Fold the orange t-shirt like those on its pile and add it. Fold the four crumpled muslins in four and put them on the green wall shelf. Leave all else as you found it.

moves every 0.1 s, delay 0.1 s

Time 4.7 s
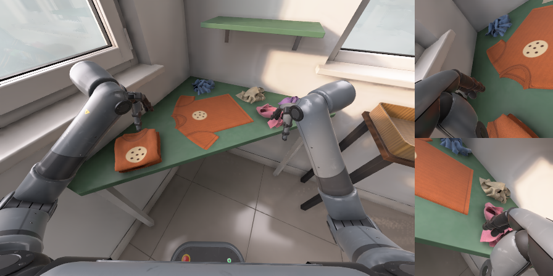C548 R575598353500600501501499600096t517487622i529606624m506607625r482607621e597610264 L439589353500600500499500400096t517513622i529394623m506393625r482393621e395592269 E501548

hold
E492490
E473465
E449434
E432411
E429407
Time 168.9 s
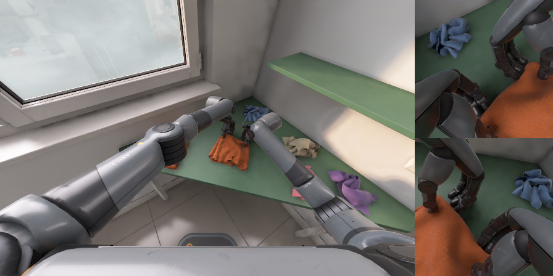C551 R553652366478595479511524596023t517527624i525568624m506565625r486561621e593611267 L530653377495595469428476435021t517474624i525437625m506436625r486435621e477573301 E500550

Rt500505500i500496500m500495500r501494499 Lt500495500i499506500m500505500r500505500
Rt500505500m500495500r501494500 Lt500495500i499507500m500505500r500505500
Rt500506500i500496500m500495500 Lt500495500i499507499m500505500r500505500
Rt500506500m500495500r500495500 Lt500494500i499507499m500505500r500505500
Rt500506500i500496501m500495500r501494500 Lt500494500i499507499m500505500r500505500
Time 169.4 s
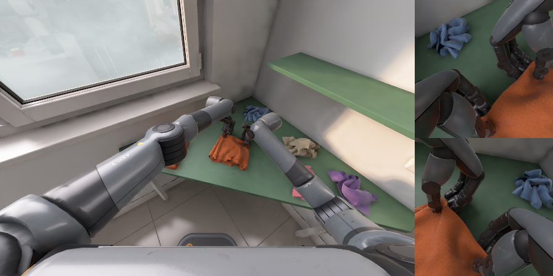C551 R553652366478595479511524596010t517534624i525563624m506558625r487553621e593611267 L530653377495595469428476435007t517468624i524446625m506443625r487443621e477573301 E500550

Rt500507499i500496500m500494499r501494500 Lt500493499m500505500r500505500
Rt500508499i500495500m500494499 Lt500492499i499506498m500506499r500505500
R500501500t500508499i499493499m500493499 Lt500496499m500506499r500505500
Rt500503499m500493499 Lt500495499i500503499m500502499r500505500
Ri499493500m500498499 Lt501483495i499510497m500504498
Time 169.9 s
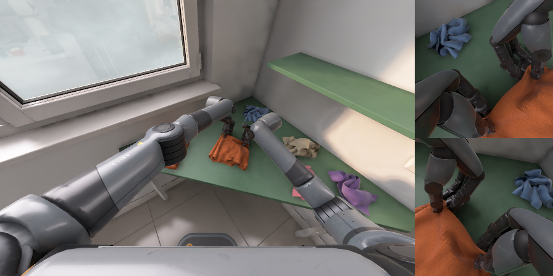C551 R553652366478595479511524596004t516536625i524557625m506554626r487547621e593611267 L530653377495595469428476434003t517468625i524448625m506448625r487450621e477573301 E500550

Rm500499498 Lt503472490i499515494m500506496
Ri499493499 Lt504467485i498520491m500509495
Rt501511497i499494498m500495498
Rt503521493i499489495m500491497 Lt504468486
Rt504531487i499484492m500489495
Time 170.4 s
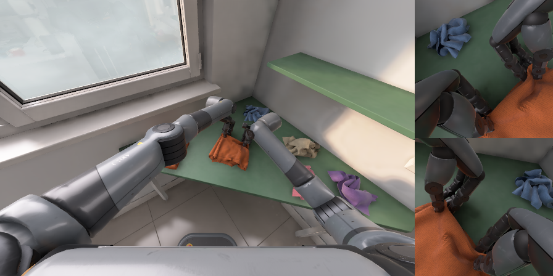C551 R553652366478595479511524596002t516535625i524553625m506554626r487547621e593611267 L530653377495595469429476434001t516465624i524448625m506448625r487452621e477573301 E500550

Rt505533485i499483491m500489494
Ri499483492
hold
R500501500
hold
L499501500
R500501500
hold
R499502500
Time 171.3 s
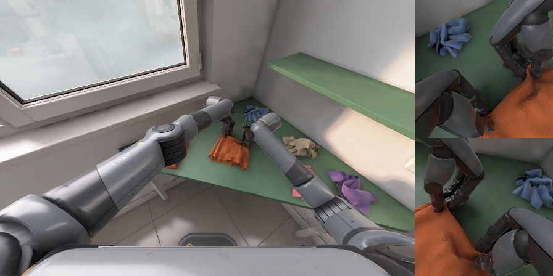C551 R553652366478595479511524596000t516537624i524553625m506555626r487547621e593611267 L530653377495595469429476434001t516465624i524448625m506448625r487452621e477573301 E500550

L500501500
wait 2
R500502500 L499501500
R500502500500500499500 Le495500502
R499502500 L499501500e487502505
Le491502503
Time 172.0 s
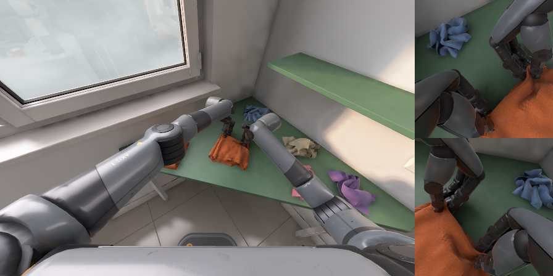C551 R552653366479595479511524596000t516537624i524553625m506555626r487547621e592611267 L529653377495595470428476434001t516465624i524448625m506448625r487452621e474574302 E500550

hold
R500502500 L500501500
hold
Le505499498
R500502500
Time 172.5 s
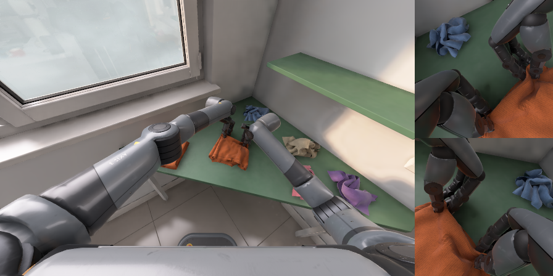C551 R552653366479595479511524596000t516537624i524553625m506555626r487547621e592611267 L529654377495595470429476434001t516465624i524448625m506448625r487452621e474574302 E500550

hold
hold
R500500499 L500498501e490501504
R499496498501500500500 L500495501501501499500e475502509
R499490496502501499500 L499490500503501498500e461501512
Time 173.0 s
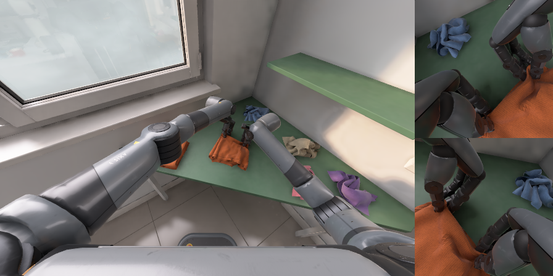C551 R552652365479595479511523597000t516537624i524553625m506555626r487547621e592611267 L529652377496595470428476435001t516465624i524448625m506448625r487452621e470574304 E500550

R498484495503501498500 L497483497504500498500
R497478494505500498500 L496478494504500498500
R497476492506499498500 L495476493505500497500
R498475492506500497500 L495474493505500496500
R496474492505500497500 L495473492505500496500
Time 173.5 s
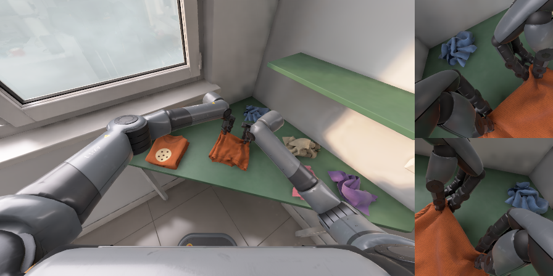C551 R551641362482598488512514598000t516537624i524553625m506555626r487547621e595611263 L528641375500598479427486433001t516465624i524448626m506448625r487452621e447572308 E500550

R495474491505499497500 L494473492506500496500
R495474491506499497500e508496496 L493474491506500497500
R494474490506499497500e507496498 L493474490505499497500
R494474490506498497500t505531486 L493474490505499497500m500510495
R493475491505498497500 L492475490506499496500e474492496
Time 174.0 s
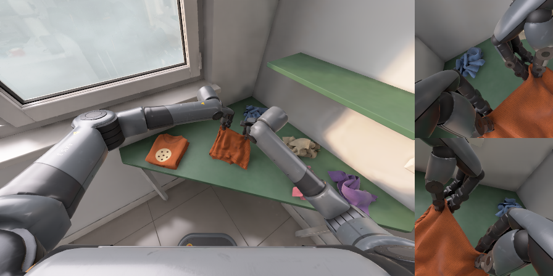C551 R548627358488599499511502599000t516537624i524553625m506555626r487547621e598610261 L525627370506599490427497431001t516464624i524447626m506448625r487452621e431567307 E500550

R492475492506499497500 L491475490506498496500e475492495
R491475491506498497500 L490475490506498497500e476492494
R491475491506498497500 L490475489506498497500
R491474491506498496500 L490474489506498497500
R489474491506497497500 L488473489506497497500
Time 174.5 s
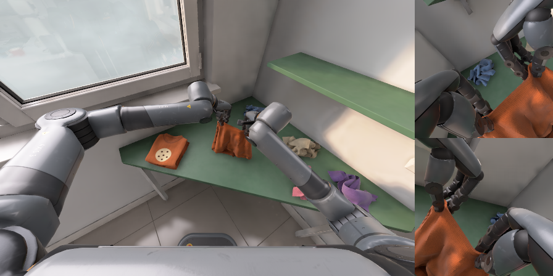C551 R544613353494599511508490599000t516538624i524553625m506555626r487547621e599609262 L520613365512599503430510429000t516464624i524447626m506447625r487452621e418564303 E500550

R488474491507496497500 L486474489507497497500
R487474492507496497500 L485475489507497497500
R486477492507497497500 L485477490506497497500
R485479493507497497500 L484479491506497497500
R485483495506497498500 L483483492507497497500
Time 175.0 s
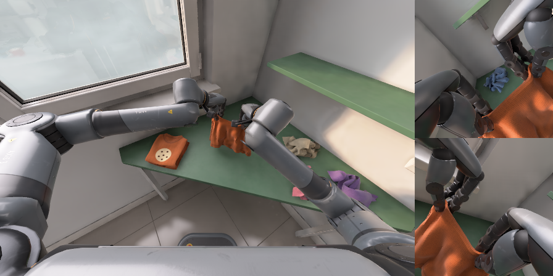C551 R537600349498597524501476597000t516538624i524553625m506555626r487547621e598607266 L512599359516597516436523427000t516464624i524447626m506447625r487452621e406562296 E500550

R484487496506497498500 L483487493507498497500
R482491497506497498500 L482491495506498498500
R480493498506497498500 L480493496506498498500
R478494500507497498500 L477495497506498498500
R476495501507498498500m500488494 L474496499506498498500e480498479
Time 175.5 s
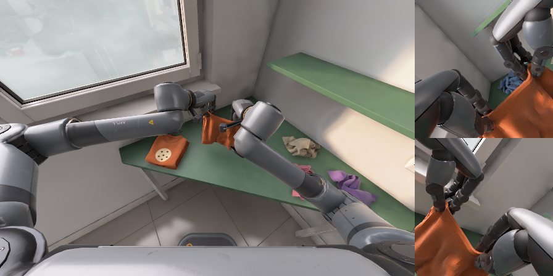C551 R527594348501594535494465594000t516538624i524553625m506555626r487547621e595607271 L501594357520594529440535428000t516464624i524447626m506447626r487452621e396563287 E500550

R474496501506498498500 L472496500506498498500e481497478
R472497502506498498500 L471497501506498498500e480495476
R472497504506498498500 L471498502505498498500e482497476
R474498504505498499500 L473499503504498498500e485498478
R480499503503498499500 L479499503504499499500e489497483
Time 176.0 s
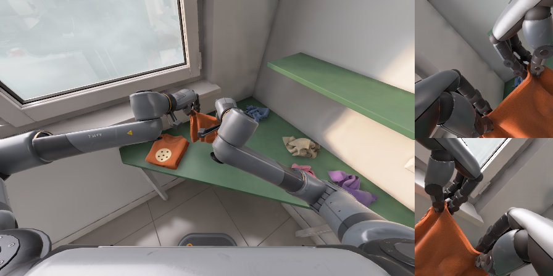C551 R512593350503589545490455589000t516538624i524553625m506555626r487547621e587606278 L486593358521589539444544430000t516464624i524447626m506447626r487452621e386562274 E500550

R486500502502499500500 L485500502503499499500
R492500502502500500500 L491500501
R497501501
hold
hold
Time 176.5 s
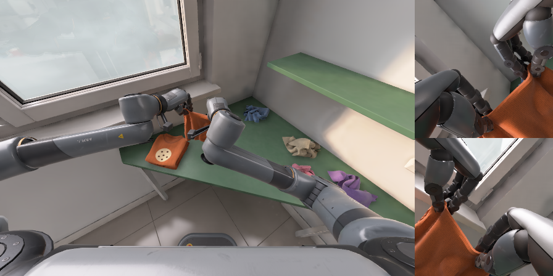C551 R508593351503588547489453588000t516538624i524553625m506555626r487547621e584606280 L482593358522588542445547430000t516464624i524447626m506447626r487452621e384561271 E500550

hold
hold
hold
hold
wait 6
R497499501 L497500502
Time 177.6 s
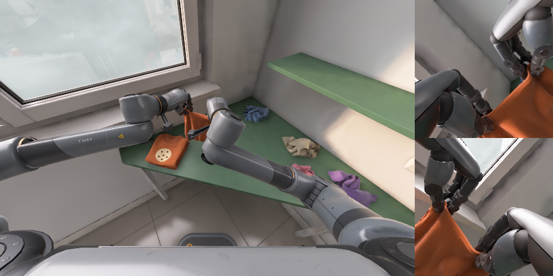C551 R508593351503588547489453588000t516538624i524553625m506555626r487547621e584606280 L482593358522588542445547430000t516464624i524447626m506447626r487452621e384561271 E500550

R494499503 L493500504
R490500505 L489500505501500500500
R487500507500499500500 L486500506
R485500508501499500500 L483500508
R483500509e489495511 L483499510
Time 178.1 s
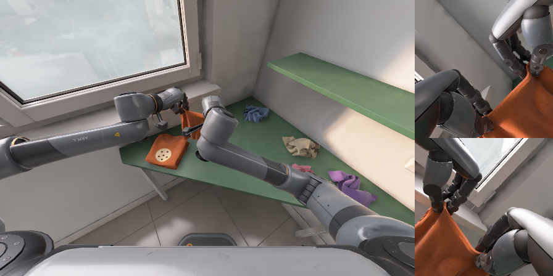C551 R502593354503588548488453587000t516538624i524553625m506555626r487547621e580605284 L476593361522588543445547431000t516464624i524447626m506447626r487452621e383559268 E500550

R483501510 L482500510
R483500510 L482500510
R483500509 L482501509501500500500
R483500509501500500500 L483501509
R484501509 L483501509
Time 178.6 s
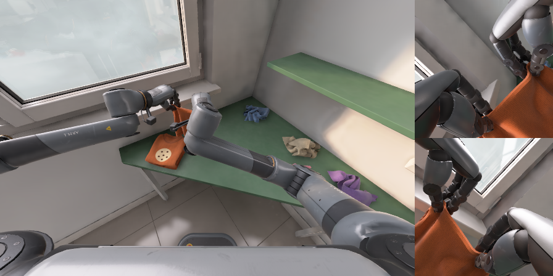C551 R493593359503588548488452587000t516538624i524553625m506555626r487547621e572603289 L467593367522587543445548431000t516464624i524447626m506447626r487452621e381556265 E500550

R484501509501499500500 L483500510
R484502509 L484501509501499500500
R484502509 L484503509
R484504510501500500500 L483505510
R483507511 L483506511
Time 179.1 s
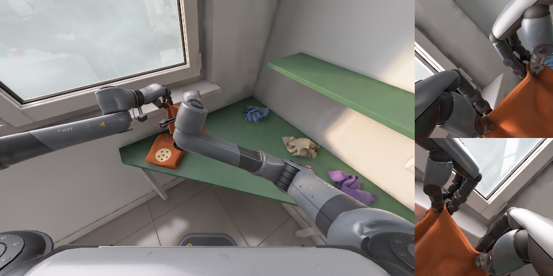C551 R484594365503587549488451587000t516538624i524553625m506555626r487547621e564601292 L458594372522587544446549431000t516464624i524447626m506447626r487452621e380554264 E500550

R483510510 L483509511501500500500
R485511510e490495504 L484511510
R486512508501500500500 L486512508
R488513506 L487513506501500500500
R490512502502500500500e498496504 L489513502501500499500
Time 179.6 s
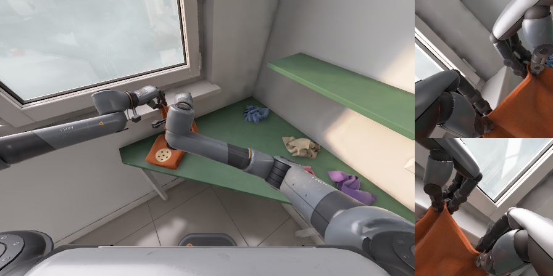C551 R475601369503587550488451586000t516538624i524553625m506555626r487547621e558600294 L450601377522586545446549432000t516464624i524447626m506447626r487452621e380556264 E500550

R491512497503499500500e503493506 L491512498502500499500
R492513492503499499500e503497502 L492512491503499499500
R492513487504499499500e500503498 L491513486504499499500
R492513484504499499500 L491513484505499499500
R492513484504499499500 L492513484505499499500
